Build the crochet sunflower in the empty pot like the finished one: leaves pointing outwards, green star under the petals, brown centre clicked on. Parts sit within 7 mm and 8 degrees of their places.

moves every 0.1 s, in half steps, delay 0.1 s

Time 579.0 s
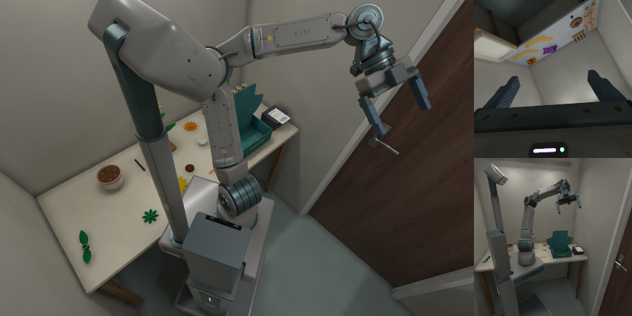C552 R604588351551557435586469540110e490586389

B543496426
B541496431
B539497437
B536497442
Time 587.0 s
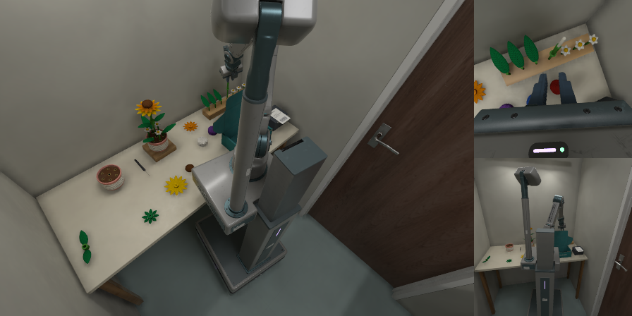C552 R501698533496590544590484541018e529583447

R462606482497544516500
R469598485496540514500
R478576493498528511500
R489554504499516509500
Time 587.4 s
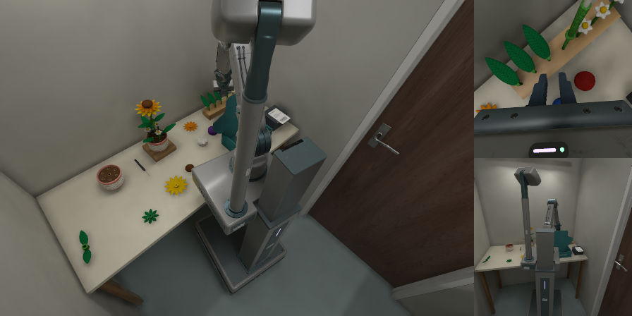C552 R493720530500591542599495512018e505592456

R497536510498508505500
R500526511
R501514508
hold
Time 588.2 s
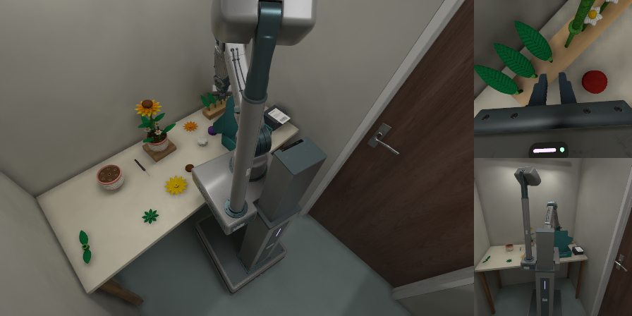C552 R493728532499591541600498507018e500599462

R495534515500502500500
R495532515
R495530517
R498532518
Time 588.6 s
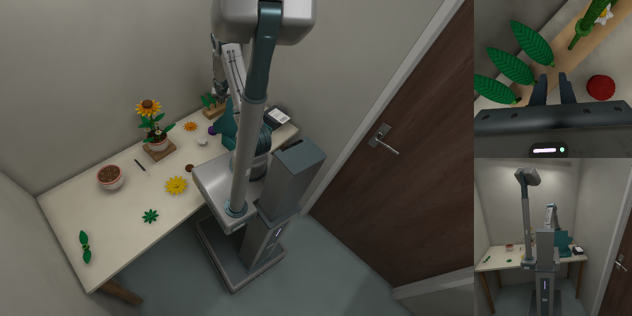C552 R492735535499591541600498506018e497605466

R500534519
R500530517
R500518511
R501506502
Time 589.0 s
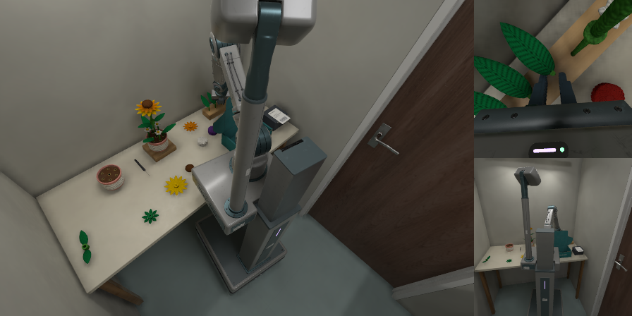C552 R491741539499591541600498506018e496611470

hold
hold
R500500500502500499489
hold
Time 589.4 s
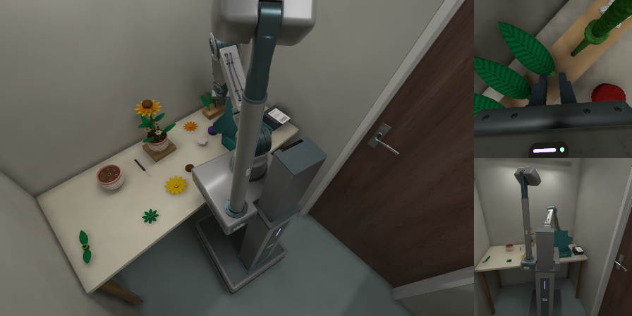C552 R491742539499591541600498506018e495612471

R500500500500500500500
R500500500500500500497
R500498500
R500494500501500502500
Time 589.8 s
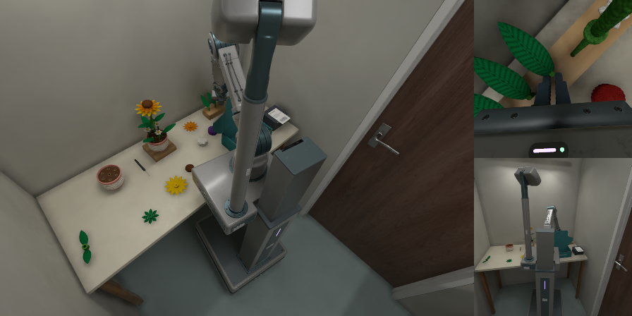C552 R492742539500591542600498506007e494612471

R502486499
R502474499503500501500
R500464500
R500458500
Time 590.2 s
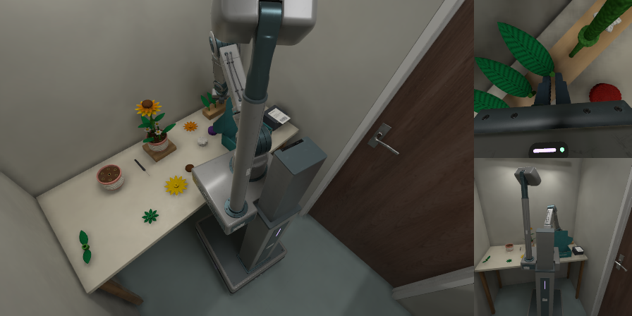C552 R492738539499590543600499506007e495610469

R502462499
R500476500
hold
hold
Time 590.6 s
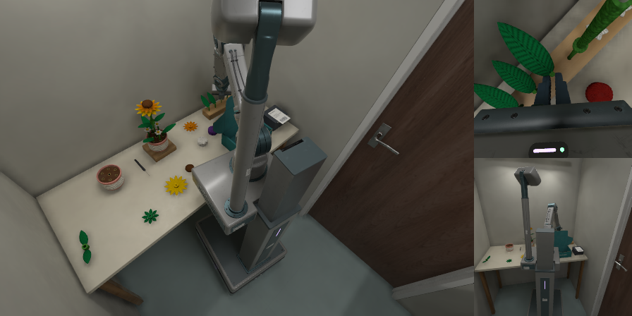C552 R492731539499590543600499506007e499604466

hold
R499476498500496500500
R495450491500492500500
R484430472503486501500
R468424452505482502500
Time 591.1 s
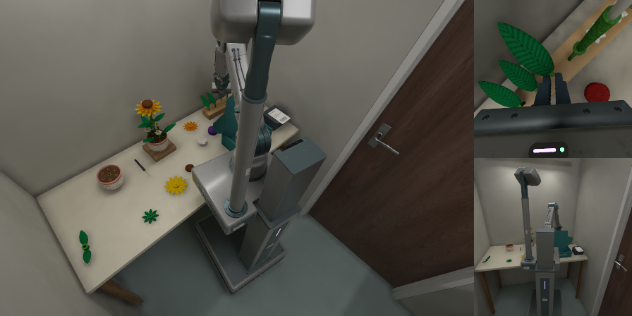C552 R491726538498590543600498509007e503600464

R455420433507480502500
R449418423507480502500
R448420414507480502500
R448422412507480502500
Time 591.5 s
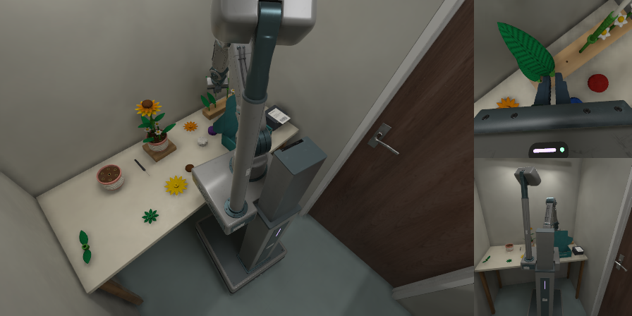C552 R483709525490588547597499523007e505587447

R445424409508480504500
R445426409505482502500e539458406
R446428407505480502500e554466413
R446428409505478502500
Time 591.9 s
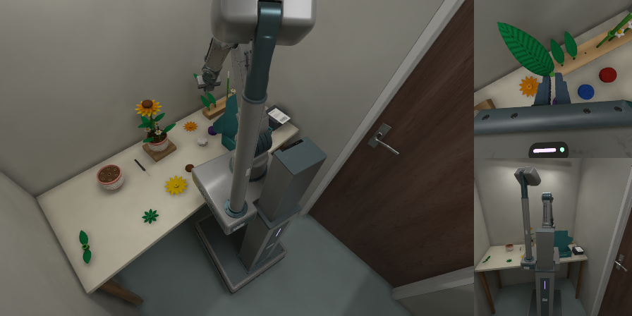C552 R471692505481585549593499537007e509576425

R446430407503476501500
R443432406501474502500
R440434402498472501500
R439436401498468501500
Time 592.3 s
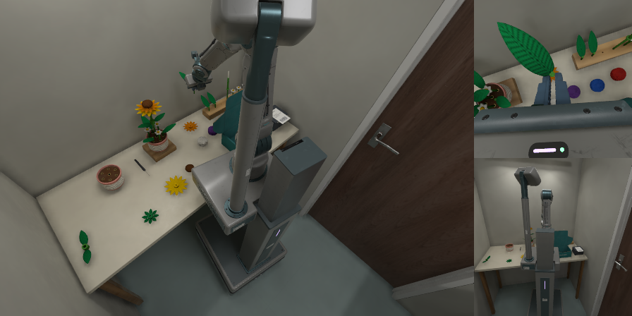C552 R459677485472583548585499553007e521571407

R436440397497462499500
R433446396495458498500
R427458394495452498500
R420470395494446496500
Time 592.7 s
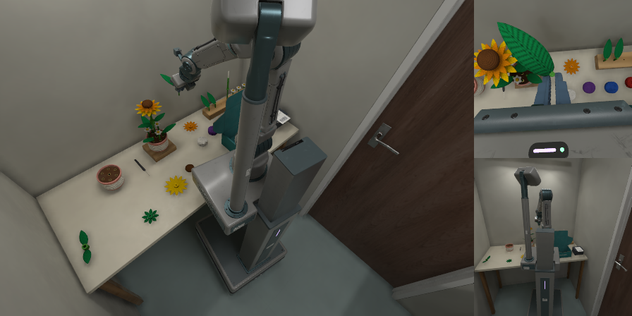C552 R446664463461584538568499573007e529571394

R416486396494440496500
R413500399496436495500
R413516406496434495500
R414530412498434494500
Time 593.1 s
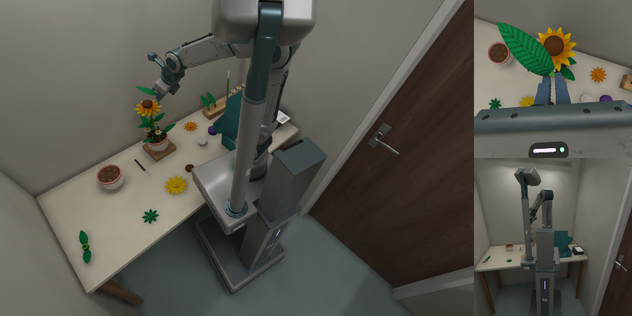C552 R430660441453586517532499595007e528570396

R414540420499434496500
R416548424499434496500
R417556428499434496500
R418562429499434498500
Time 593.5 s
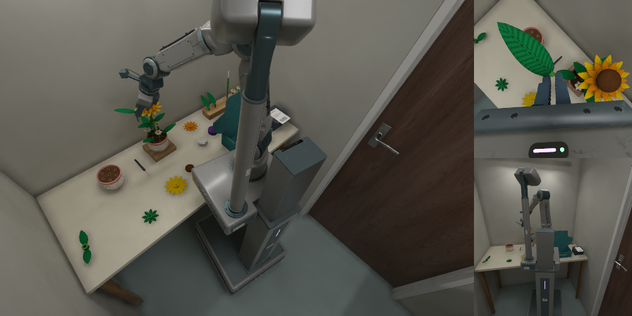C552 R412668423454589493484499599007e512572405

R419568433500434500500
R423574438500434500500
R424580442499436498500
R425586444499436498500
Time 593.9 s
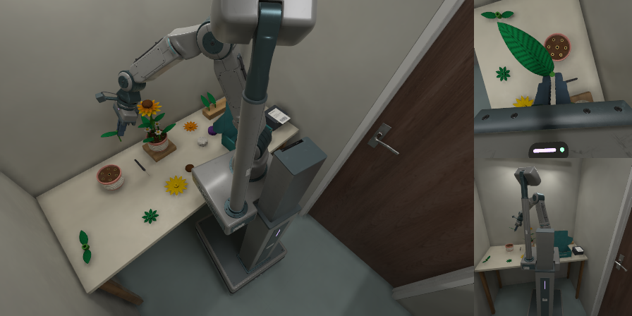C552 R395682408464589473439500579007e489580416

R428592447500436500500e383588529
R436596453503440501500e390596520
R453598464503448501500e408594516
R469592477500460500500
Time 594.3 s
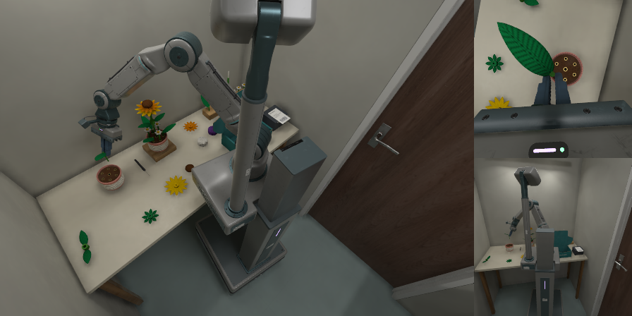C552 R380701397482590460409500542007e464599423

R483574489498478501500
R495556498501492502500
R500538500
R503528501
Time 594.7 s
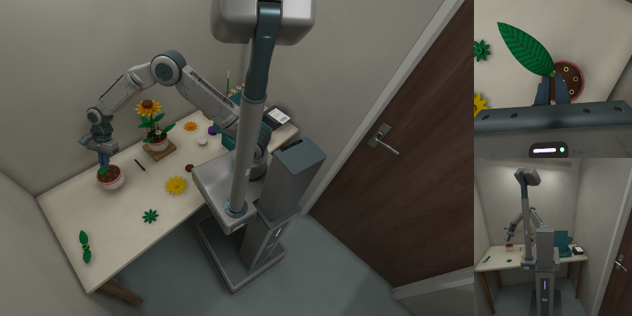C552 R375718393490590458403500524007e452613426

R501516502
hold
hold
hold
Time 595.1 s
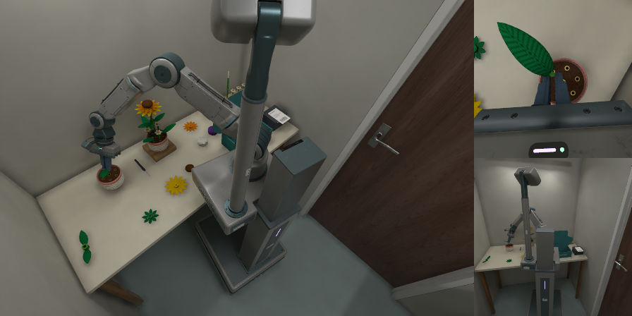C552 R375722394489590458403500524007e451615426

R501512497498502501500
R502524495496502501500
R502522495
R501510496
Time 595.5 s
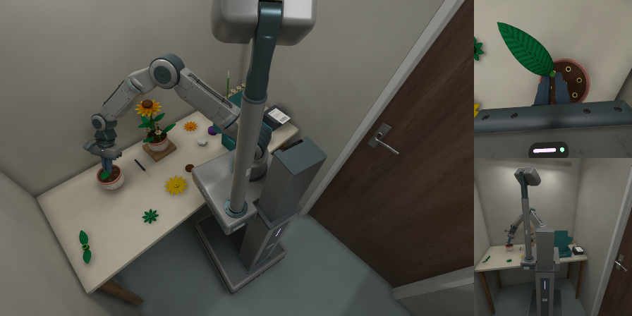C552 R376725393489589457403500525007e450617427

R500502494
R499504496
R500506500
R501506502
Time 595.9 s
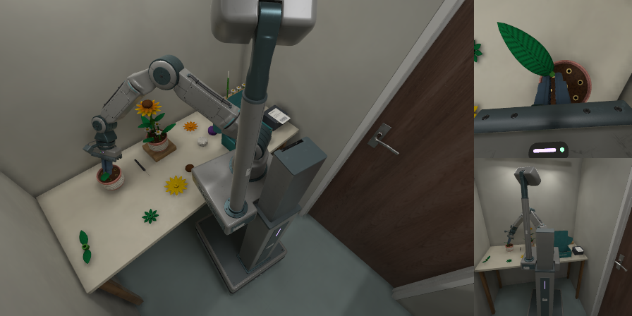C552 R375726392488589457403500525007e450618427

hold
hold
hold
R500512500
R500524500
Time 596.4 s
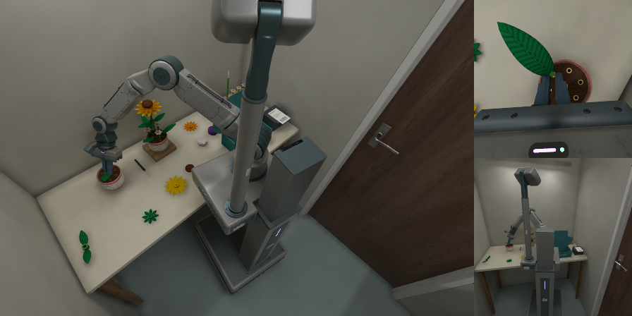C552 R376727392488589457403500525007e450618427

R500528500
R500524500
R502518499505500502500
R502510499510500505500
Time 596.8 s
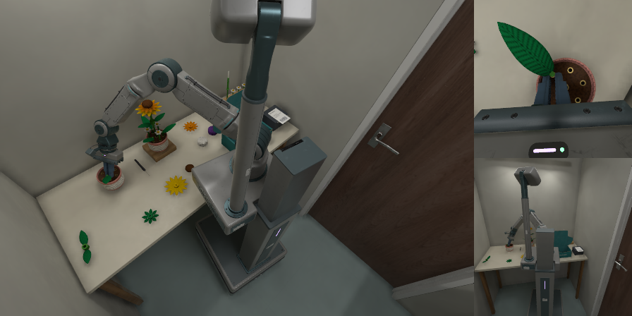C552 R375732392489589457403500525007e448622428

hold
hold
hold
R500502500500500500511
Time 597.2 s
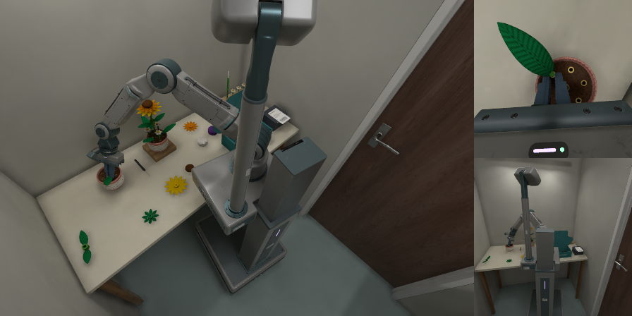C552 R376734392487591460403496525007e448621426

hold
hold
hold
R504488505
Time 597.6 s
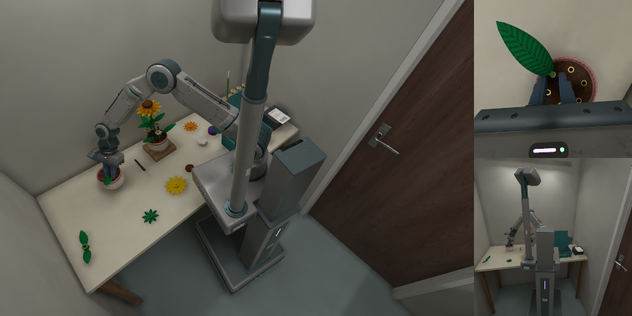C552 R376734392487591460403496525018e448621426

R507470514
R508454523500502500500
R507444527500504500500
R507430527500506500500e533452497
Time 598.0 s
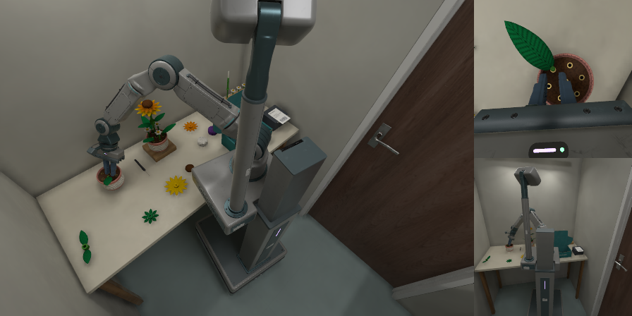C552 R377728395486591461403496525018e450617427

R506408528502508499500
R505390526502510499500
R506382528501510497500
R507380531501510497500
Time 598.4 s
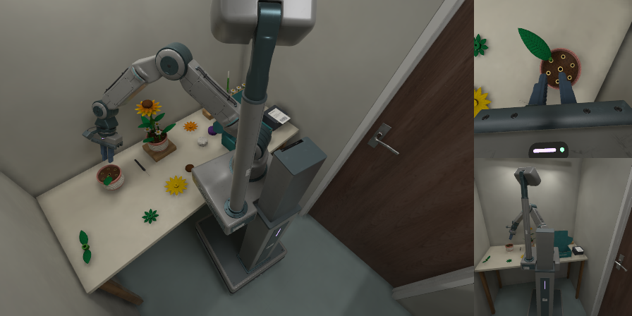C552 R378709400484591462405496531018e459605426

R510380535499512498500
R518384538500514500500
R526390548498518501500
R536400559496522499500
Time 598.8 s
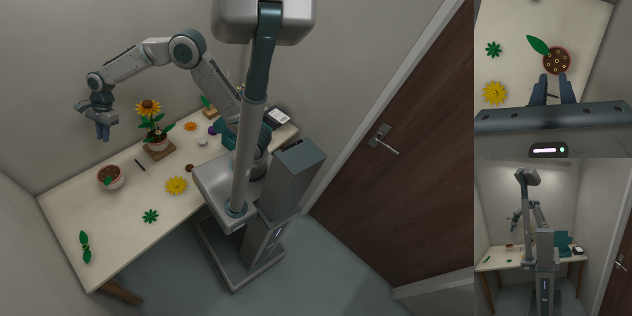C552 R380684408481592464408497540018e471593424

R547412572492526501500
R557432582491530503500
R566452589491534505500
R569472594490536508500
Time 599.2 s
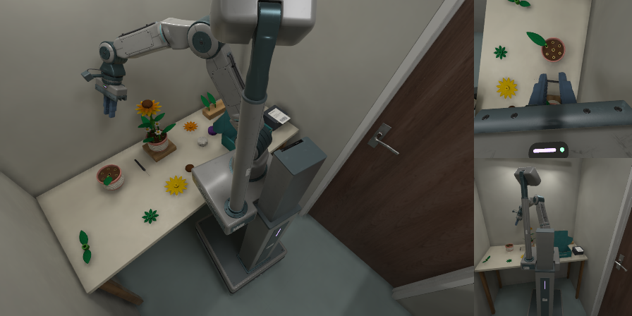C552 R390665423473590464418498557018e487583424

R573486597490538508500e565474492
R575500599492538507500
R576510596493538509500
R576520596494538508500
